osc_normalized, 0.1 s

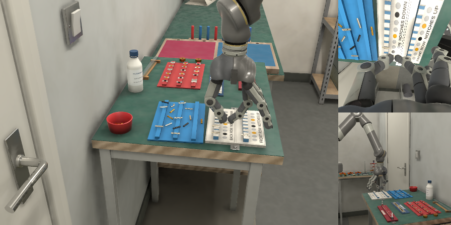R 436 -197 67, 1 0 -100, -99 16 -1, 1, tips 0 -14 176, 30 102 173, 0 9 178, -30 101 173. Base. Camera 636 616 536, -4 -87 -49, -100 5 -1

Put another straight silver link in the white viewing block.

[-0.086, 0.017, -0.015, -0.003, 0.004, -0.024, 1.00, 0.000, 0.000, 0.000, 0.000, 0.000, 0.000, 0.000, 0.000, 0.000, 0.000, -0.007, 0.004, 0.000, 0.000, 0.000]
